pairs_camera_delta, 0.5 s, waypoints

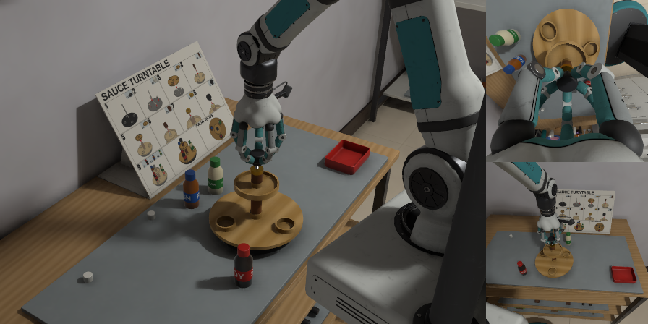R 32 -19 1315, 0 84 55, -10 54 -83, 30, tips 0 -23 146, 22 -6 146, 13 19 146, -13 19 146, -21 -7 146. Base. Camera 931, 0 -84 -55

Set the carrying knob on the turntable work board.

position x=+2 y=-12 z=-6 rotation rx=+0.0 ry=+0.2 rz=+0.1 grip=-14 thumb thumb_x=+0 thumb_y=+11 thumb_z=-6 index index_x=-18 index_y=+4 index_z=-9 middle middle_x=-9 middle_y=-15 middle_z=-9 ring ring_x=+11 ring_y=-15 ring_z=-10 little little_x=+15 little_y=+8 little_z=-8 | base forward=+0 left=+0 turn_left=+0.0
